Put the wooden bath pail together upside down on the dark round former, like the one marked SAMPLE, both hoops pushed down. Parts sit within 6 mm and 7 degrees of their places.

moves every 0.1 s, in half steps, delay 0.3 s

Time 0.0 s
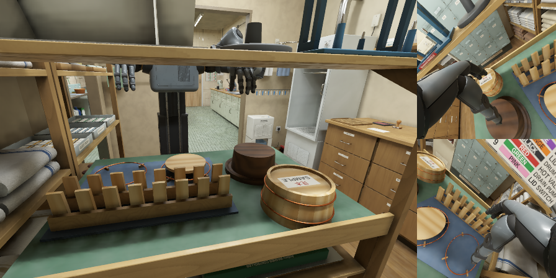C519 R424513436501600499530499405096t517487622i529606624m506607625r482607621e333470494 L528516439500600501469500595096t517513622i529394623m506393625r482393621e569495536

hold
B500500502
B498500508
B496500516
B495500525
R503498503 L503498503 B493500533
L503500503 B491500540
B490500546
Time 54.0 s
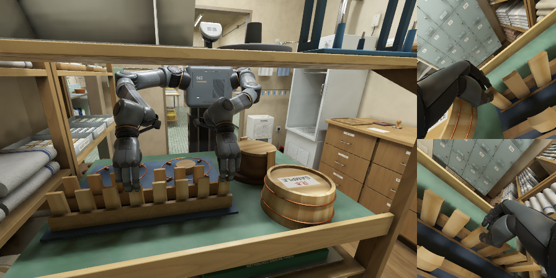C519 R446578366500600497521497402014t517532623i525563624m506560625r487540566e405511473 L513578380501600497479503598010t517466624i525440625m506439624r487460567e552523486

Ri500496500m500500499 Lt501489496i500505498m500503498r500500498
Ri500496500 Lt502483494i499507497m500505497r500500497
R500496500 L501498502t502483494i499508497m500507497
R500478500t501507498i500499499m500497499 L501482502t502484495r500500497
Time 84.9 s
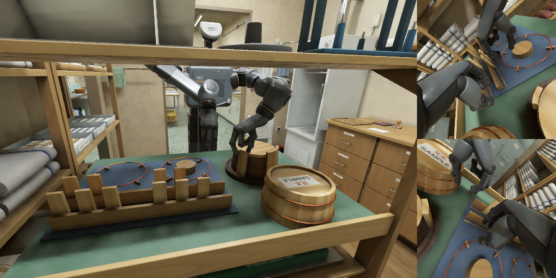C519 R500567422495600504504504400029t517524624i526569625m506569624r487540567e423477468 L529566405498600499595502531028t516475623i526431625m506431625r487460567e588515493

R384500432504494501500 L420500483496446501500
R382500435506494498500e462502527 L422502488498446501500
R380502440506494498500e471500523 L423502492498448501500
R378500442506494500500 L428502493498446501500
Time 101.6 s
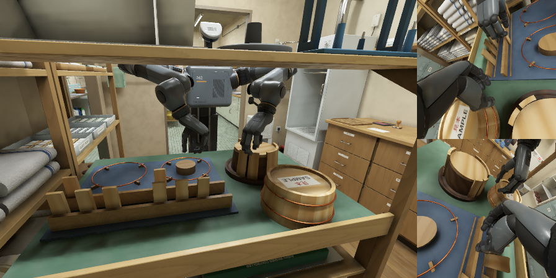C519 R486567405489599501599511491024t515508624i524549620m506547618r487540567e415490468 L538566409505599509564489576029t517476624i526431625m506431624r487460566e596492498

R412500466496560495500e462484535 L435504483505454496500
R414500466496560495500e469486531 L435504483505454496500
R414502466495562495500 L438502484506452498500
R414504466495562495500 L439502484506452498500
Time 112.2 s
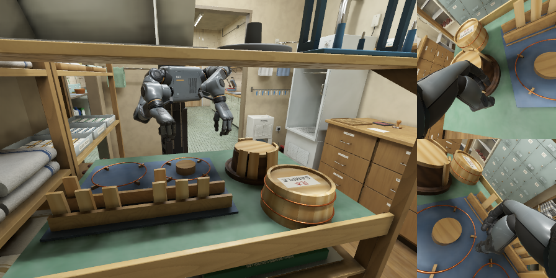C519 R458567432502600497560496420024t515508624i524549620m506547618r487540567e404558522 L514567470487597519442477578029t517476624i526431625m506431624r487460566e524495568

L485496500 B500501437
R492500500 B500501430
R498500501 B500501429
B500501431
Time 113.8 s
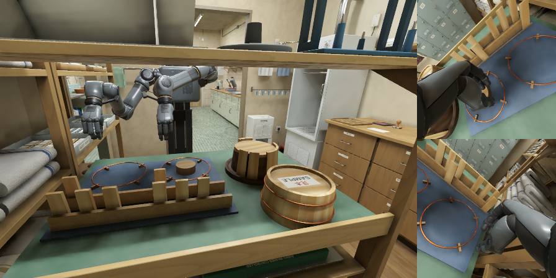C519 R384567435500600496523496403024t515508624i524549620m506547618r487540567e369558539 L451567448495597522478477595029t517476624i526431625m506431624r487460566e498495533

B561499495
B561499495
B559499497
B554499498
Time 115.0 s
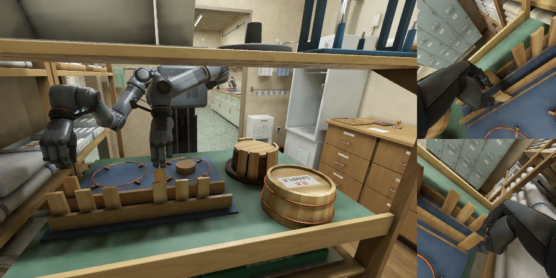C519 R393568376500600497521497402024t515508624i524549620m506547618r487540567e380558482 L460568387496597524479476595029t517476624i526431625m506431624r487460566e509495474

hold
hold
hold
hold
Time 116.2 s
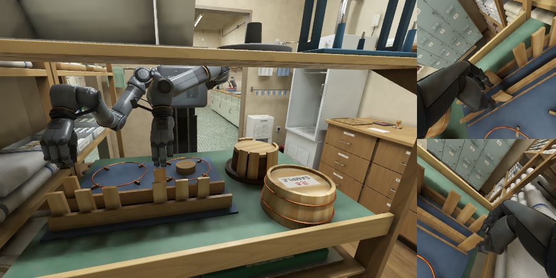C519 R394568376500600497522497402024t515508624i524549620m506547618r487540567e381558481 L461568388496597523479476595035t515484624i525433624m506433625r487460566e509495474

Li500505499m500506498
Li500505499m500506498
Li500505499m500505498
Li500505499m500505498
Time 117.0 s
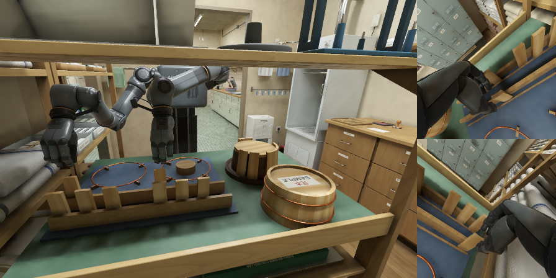C519 R394568376500600496522497402024t515508624i524549620m506547618r487540567e381558481 L461568388496597523479477595028t514491624i524446622m506447620r487460566e509495474

Rm500519506
Rm500509502 Li500501499
hold
Lt500501500
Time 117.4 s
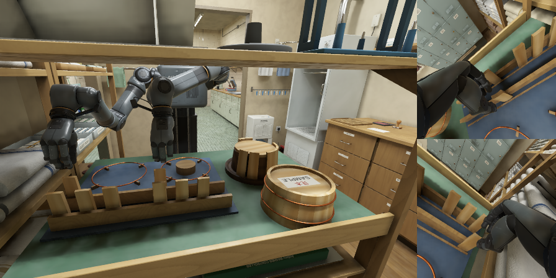C519 R394568376500600496522497402026t516519624i525562624m506560623r487540567e381558481 L461568388496597523479477595022t514491624i524453620m506452618r487460566e509495474

hold
R500504500 L500504500
R494522502 L495524495
R488538503 L491544490
R490530501 L492536492501500502500
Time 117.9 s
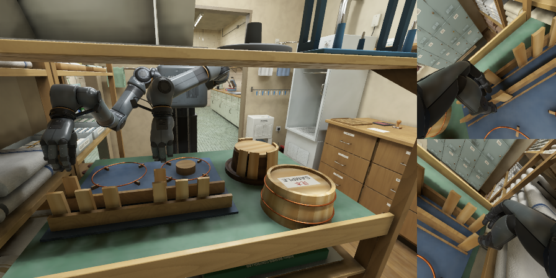C519 R394568376500600496522497402028t517525624i526569625m506569625r487540567e381558481 L461568388496597523479476595022t514492624i524454619m506453617r487460566e509495474

R496510499 L495514497
hold
hold
hold
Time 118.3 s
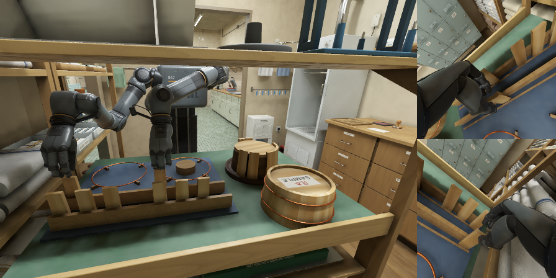C519 R392573376500600497522497402028t517525624i526569625m506569625r487540567e380560484 L460574386495597524479476595022t514492624i524454619m506453617r487460567e505501474

hold
hold
R498500501
hold
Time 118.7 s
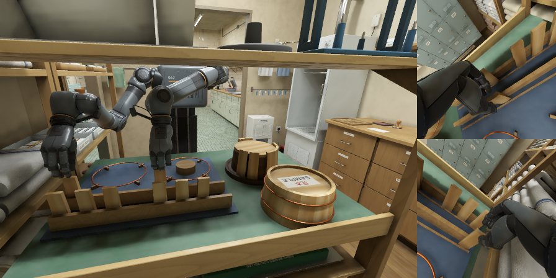C519 R393573376500600496522496402028t517525624i526569625m506569625r487540567e380560484 L460574387495597523479476595022t514492624i524454619m506453617r487460567e506501474

hold
hold
R500510500t500504500i500497500m500497500 L500510500
R500522500t500506500i500495500m500495500 L500522500
R500526500t500506500m500495500 L500526500
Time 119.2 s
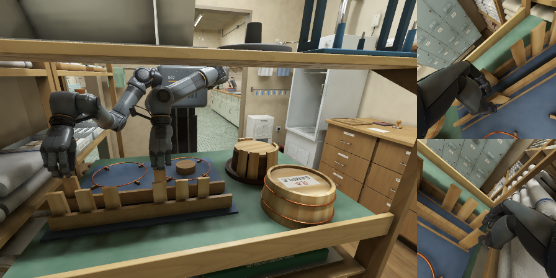C519 R392573376500600496522496402028t517525624i526569625m506569625r487540567e380560484 L460574386495597523479476595022t514492624i524454619m506453617r487460567e506501474

R500524500t500505500i500495500m500495500 L500524500
R500514500t500504500i500495500m500495500 L499516502
Rt500504500i500495500m500495500 L500506506
Rt500504500i500495500m500495500 L500500508
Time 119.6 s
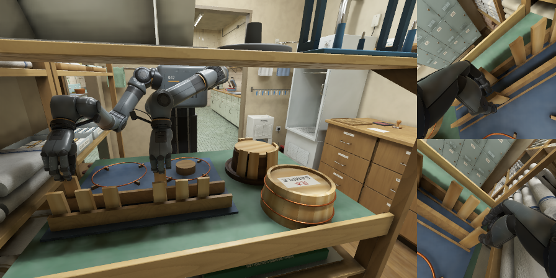C519 R392577376500600497522497402019t517529624i525565625m506565625r487540567e380561485 L459578386495597523479476595022t514492624i524454619m506453617r487460567e505503474

R501500502t499505500i500495500m500495500 L500498506
Rt499500500i499494500m500494500
Rt500505498i500498499m500498499
Rt501511496i500496498m500497497r500500498
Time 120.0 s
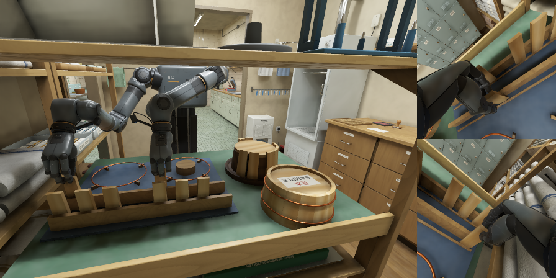C519 R392579376500600497522497402010t517533624i525560625m506560625r487540567e381561485 L459580387495597523479476595022t514492624i524454619m506453617r487460567e506504474

Rt502518493i500495497m500495496r500500497
Rt502517494i499493497
Rm500493497r500500497
Rt502514495i499492497r500500497
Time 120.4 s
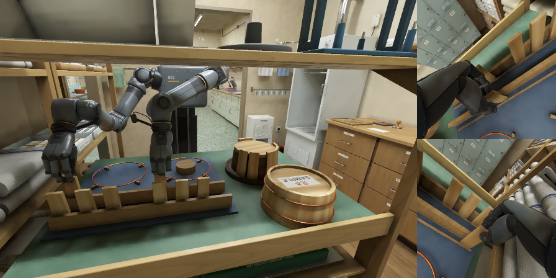C519 R392579376500600496522497402007t517534624i524558625m506557625r487540566e381561485 L459580388495597523479476595022t514492624i524454619m506453617r487460567e506503474

hold
Rr500500497
hold
hold
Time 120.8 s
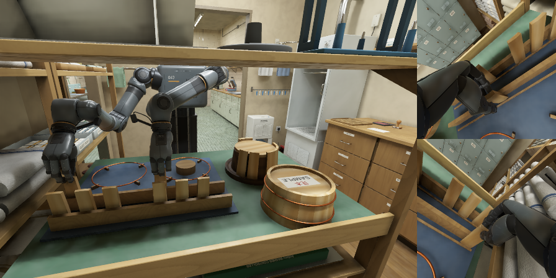C519 R392579376500600497522497402006t517536623i524558624m506558624r487540562e381561485 L459580388495597523479476595022t514492624i524454619m506453617r487460567e506503474

R502498499r500501498
hold
hold
Rr500501498
hold
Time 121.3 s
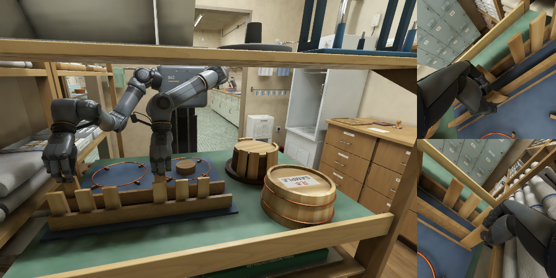C519 R392579376500600496522497402006t517536623i524558624m506558624r487541559e381561485 L459580388495597523479476595022t514492624i524454619m506453617r487460567e506503474

Lt502488500
Lt501493501
Lt501493501
Lt501494501
Lt501493501
Lt501492500
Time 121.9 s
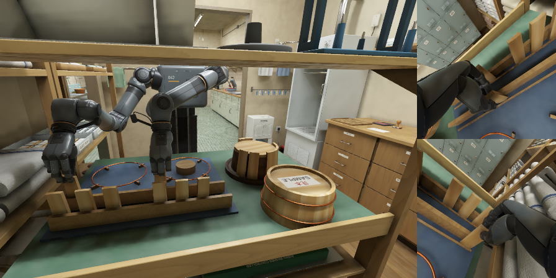C519 R392579376500600497522497402006t517536623i524558624m506558624r487542556e381561485 L459580388495597523479476595015t515485624i524454619m506453617r487460567e506503474

Lt501491500
Lt502490499
Lt502491499
Lt502490499i500502500m500501500
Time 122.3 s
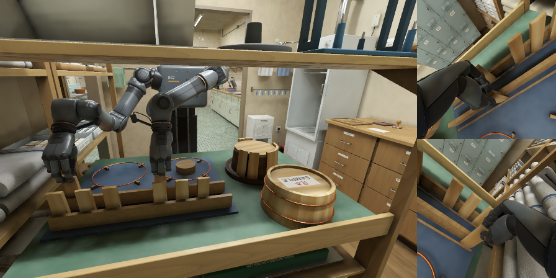C519 R392579376500600497522497402006t517536623i524558624m506558624r487542556e381561485 L459580388495597523479476595008t516478625i524454619m506453617r487460567e506503474

Lt501490499m500502500
Lt501490499m500503499
Lt502488498i500505498m500504498
R501490502 L500490500t502486498i500506497m500505497
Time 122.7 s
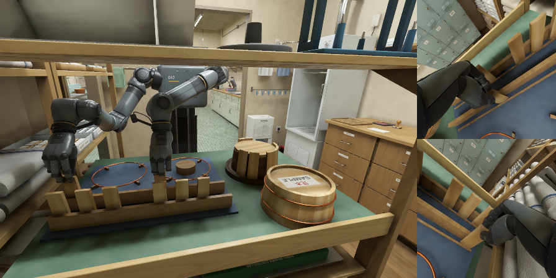C519 R392579376500600497522497402006t517536623i524558624m506558624r487542556e381561485 L459580388495597523479476595006t517475625i524452620m506452618r487460567e506503474

R501472502 L500468500
R505448505t503514496r500501500 L500450500500514500500e515466500
R515430510502496499500 L502448506500538500500e529462498
R538436527502490499500 L504452515500556500500t502484497i500502499m500500499e545464498
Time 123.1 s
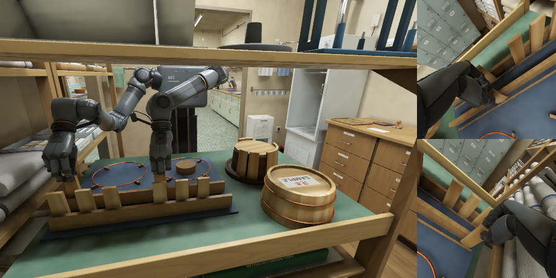C519 R392577377500600497522497402006t517536623i524558624m506558624r487542556e381561485 L459578388495597523479476595005t518474626i524452620m506453618r487460567e506503474

R569460547500488500500 L505460526500562500500t502483496m500501498e559470502
R592484564500488500500 L508472537500564500500t502483496e564474505
R598494568500488500500 L511484547500564500500t502483496i500505497m500504497e566482507
R598500568502486499500 L517492547501564502500t502483496i499507497m500505497e564492507
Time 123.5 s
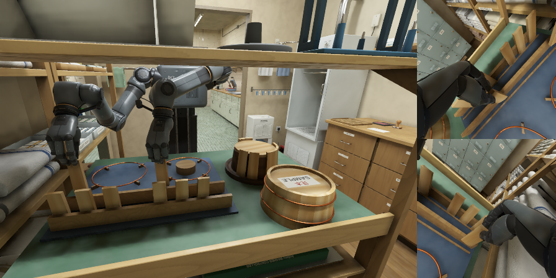C519 R398565380501600497526497404006t518535623i524558624m506557624r486543556e380559482 L460568390502597524508476597005t518473626i524451621m506451618r487460567e512495474

R598502568502486499500 L527498544501564502500e563500510
R600500568502486499500 L535500538500564500500e559508511
R599500566500488500500 L544502533502564499500e553516510
R599500566499488498500 L553502527502564499500e546520510
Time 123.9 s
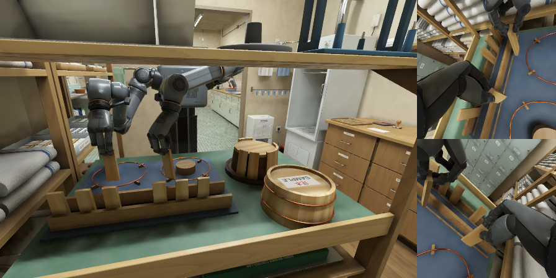C519 R419563395501600496535496406006t518535623i524558624m506557624r486543556e384565488 L463564399513597519552477582005t518471626i524450621m506451618r487460567e526491475

R598500568501486498500 L558502523502564499500e542524511
R598500568502486499500 L560502521502564499500e534522509
R597500567502486499500 L561502518502564499500
R597498567502486499500 L564502515502564499500
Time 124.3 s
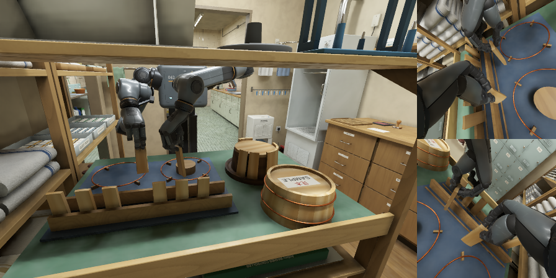C519 R440563409501600496544496410006t518535623i524558624m506557624r486543556e390569493 L473565405521597511584476549005t518471626i524450621m506451618r487460567e538493477

R597498567500488500500 L568500512502564499500
R597500567499488498500 L572502513502564499500
R595500567501486498500 L575502515502566499500e512512505
R597498567502486499500e537498492 L577502514501566498500e510504506
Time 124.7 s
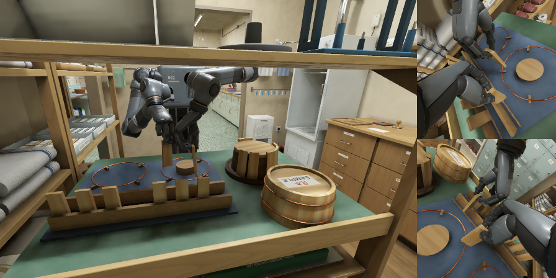C519 R461563424501600497553496415006t518535623i524558624m506557624r486543556e396572494 L486565409524597500597476504005t518471626i524450621m506451618r487460567e545498480

R597498567500486500500e526490474 L583502514501564498500e512504505
R598500568499486498500e518480460 L587502515501564498500e515506508
R595500567501488498500e526476458 L592502516501564498500e517504510
R595500567502488499500e533470454 L600502516501562498500e520500511
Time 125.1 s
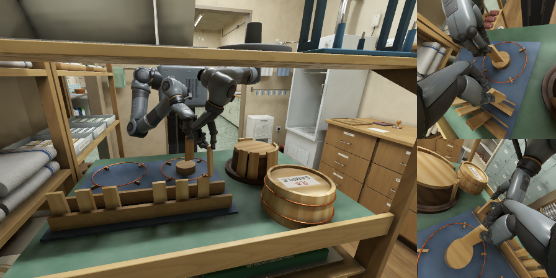C519 R483563438502600497560496420006t518535623i524558624m506557624r486543556e404572494 L502565411521597488587476458005t518471626i524450621m506451618r487460567e549500481

R598498568502486499500e536458442 L607502518503562497500e525500514
R598498568501486498500t501515495i499492497e538446434 L615502518501562498500e530498519
R595500565501486498500e542438434 L624502520501560498500e536498525
R588506557501488498500e547438445 L626506521501554498500e539500529
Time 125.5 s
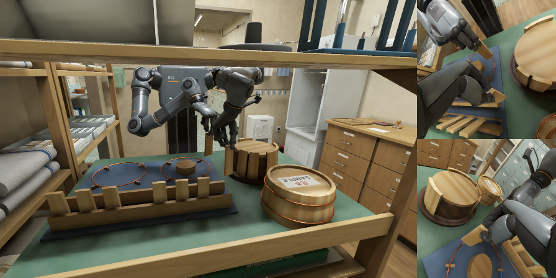C519 R503563453502600497568496426006t518535623i524558624m506557624r486543556e410567484 L522565414514597480558476423005t518471626i524450621m506451618r487460567e553501484

R579516545502490499500e542442457 L619514525501546498500e537502529
R557528528502492499500e528460474 L588526526501534498500e532506526
R533532507501494498500 L544536523501520498500
R513526494 L513536517501508498500
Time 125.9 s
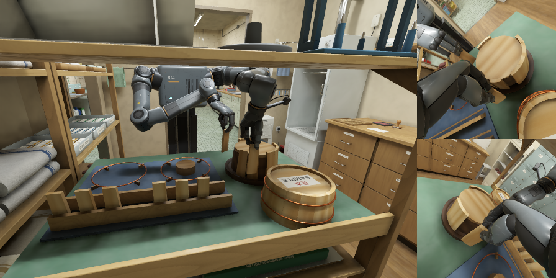C519 R523564466503600497574496433006t517535623i524558624m506557624r486543556e420554471 L547566418504597476521476405005t518471626i524450621m506451618r487460567e561501489

R502512493
hold
R500500500
hold
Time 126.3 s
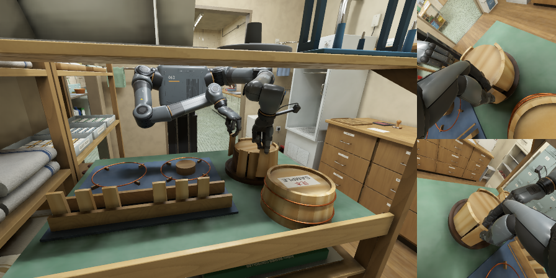C519 R530570467503600497576496436006t517535623i524558624m506557624r486543556e424550468 L556572422502597476508476403005t518471626i524450621m506451618r487460567e566503494

L500500500
hold
Re506526523
Re513550548
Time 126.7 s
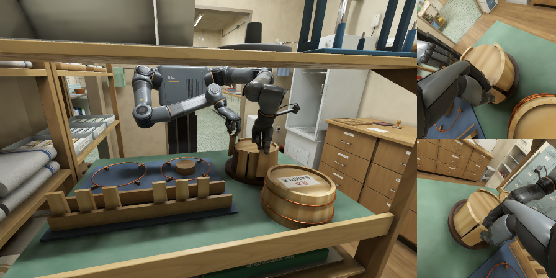C519 R530570467503600498576496436006t517535623i524558624m506557624r486543556e424550468 L556572422502597476508476403005t518471626i524450621m506451618r487460567e566503494

Re517556562
Re521552567
Re524548570
R499500498498500501500e524540566
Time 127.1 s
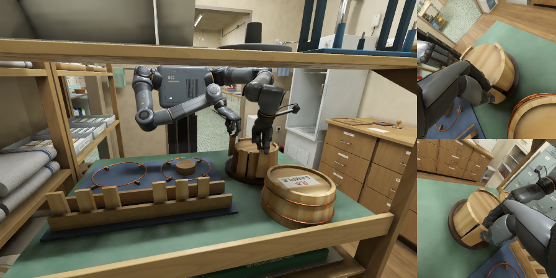C519 R530570467504600498576496436006t517535623i524558624m506557624r486543556e425555473 L556572422502597476508476403005t518471626i524450621m506451618r487460567e566503494

Re516522543
hold
hold
hold
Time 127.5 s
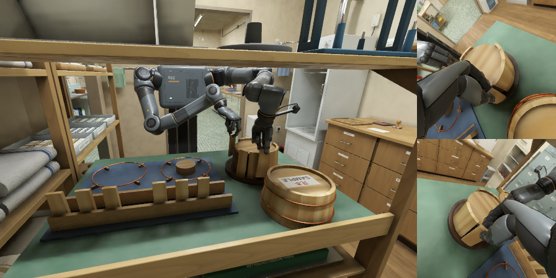C519 R530570467503600498577496436006t517535623i524558624m506557624r486543556e430565488 L556572422502597476508476403005t518471626i524450621m506451618r487460567e566503494

R502500499 L498500501500502500500
R505504496501496502500e501494489 L499502502498506494500
R510510491504492505500e502486479 L497504505499508490500
R511514489504490507500e503482474 L497506505501508489500
R511514489504490505500e503482474 L496508507501508489500
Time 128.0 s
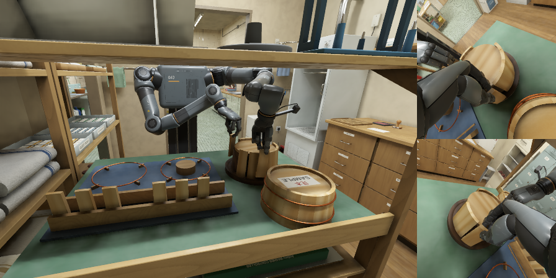C519 R530570467503600497577496436006t517535623i524558624m506557624r486543556e430566490 L556572422502597476508476403005t518471626i524450621m506451618r487460567e566503494

R509512489503494503500e500484477 L497510511
R509510493501500502500e501486481 L497510513
R508508498e500488485 L500512515
R506508498500502500500e499490488 L499514513m500502499
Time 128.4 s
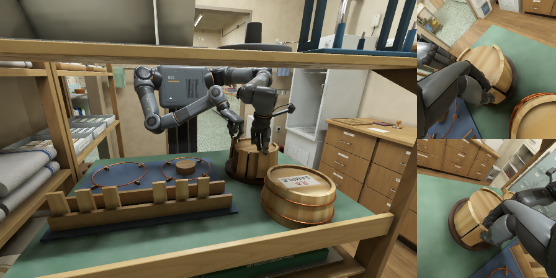C519 R532573465499600500581501441006t517535623i524558624m506557624r486543556e431563485 L556574424508597476500476403005t518471626i524450621m506451618r487460567e566503494

R506508498e496490487 L500516508t501483496m500500501
Re496490487 L500516506
R501502498500502500500 L500514506t500483496m500497503
hold
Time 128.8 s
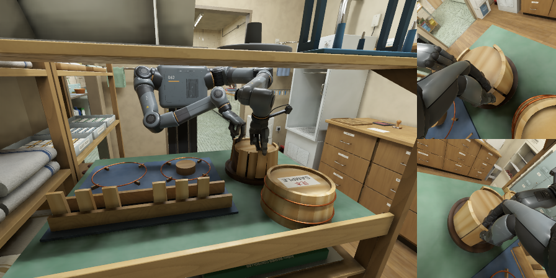C519 R534575464498600500580502441006t517535623i524558624m506557624r486543556e431560481 L555575426509597475499475403004t520473626i524450621m506454616r487460567e568503495

Lm500496503
hold
hold
L500506500
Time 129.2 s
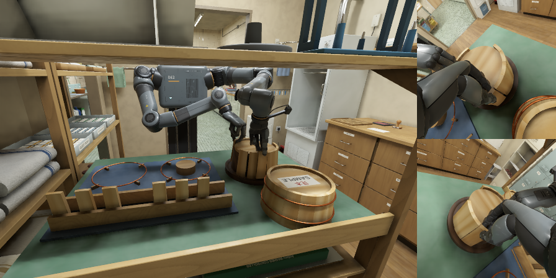C519 R534575464498600500580502440006t517535623i524558624m506557624r486543556e431559480 L555575426509596475500475403004t521474626i524451621m506455614r487460567e568503496

L499500498
L502494491
L502490485t499485497
L501486481t501483496m500500501
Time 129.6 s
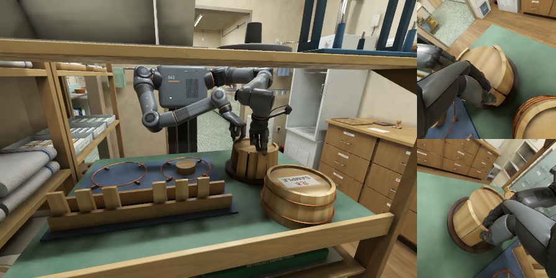C519 R534575464498600500580502440006t517535623i524558624m506557624r486543556e431559480 L555575426508597475500475403004t521474626i524451621m506455614r487460567e568503496

L499486482m500503498
L499490488499500498500t502483496
Li500505498m500503498
Rt502516495m500495498 Lm500502499
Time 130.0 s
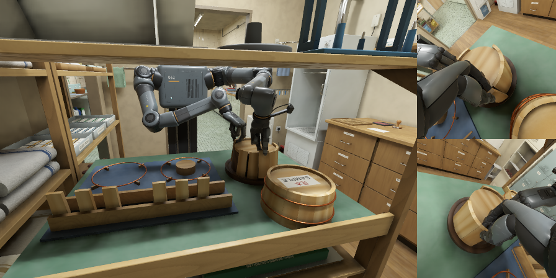C519 R535575464498600500580502440006t517535623i524558624m506557624r486543556e431559480 L556573423508597476499476403005t519472626i524450621m506450618r487460567e566503494

hold
L500500500500498500500
R500500500 L496502499500490500500
L491502498500482500500
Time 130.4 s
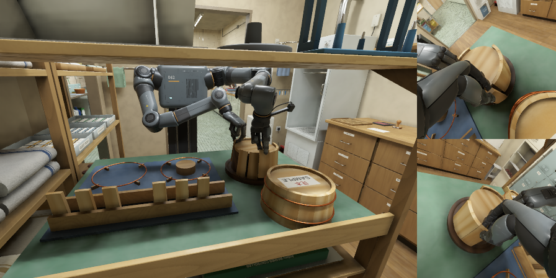C519 R534575464498600500580502440006t517535623i524558624m506557624r486543556e431559480 L556572422509597476499476403005t519471626i524450622m506450617r487460567e565502493

L489502499500478500500
L487502499500478500500
L488504503502480499500
L489502507502484499500
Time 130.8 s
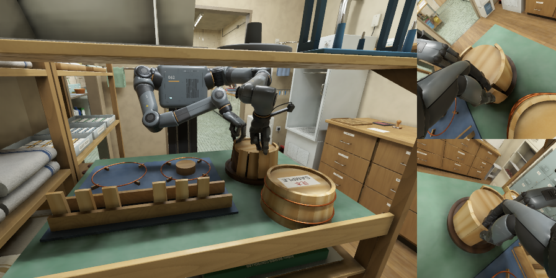C519 R535575464498600500580502440006t517536624i524558624m506557624r486543556e431559480 L555572422511597477506476403005t519471626i524449622m506450617r487460567e564503492

L495500512500490500500
L500500515
L505500511e508492506
L509498504
